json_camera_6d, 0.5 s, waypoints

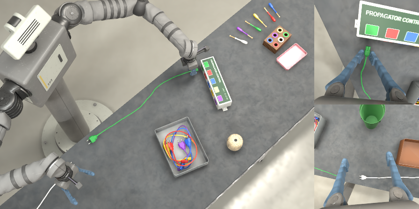R -318 354 1917, 33 49 81, -47 83 -31, 124. L 183 -178 2336, 15 33 93, 30 88 -36, 16. Camera 2145, -3 -37 -93
{"right": {"position": [-0.318, 0.354, 1.917], "rotation": [0.821, 0.275, -0.500, -0.468, 0.826, -0.314], "gripper": 0.124}, "left": {"position": [0.183, -0.178, 2.336], "rotation": [0.943, -0.330, -0.032, 0.296, 0.883, -0.365], "gripper": 0.016}}

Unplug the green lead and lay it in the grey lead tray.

{"right": {"position": [-0.318, 0.354, 1.917], "rotation": [0.821, 0.275, -0.500, -0.468, 0.826, -0.314], "gripper": 0.124}, "left": {"position": [0.058, -0.160, 2.176], "rotation": [0.928, 0.020, -0.372, -0.191, 0.883, -0.428], "gripper": 0.008}}
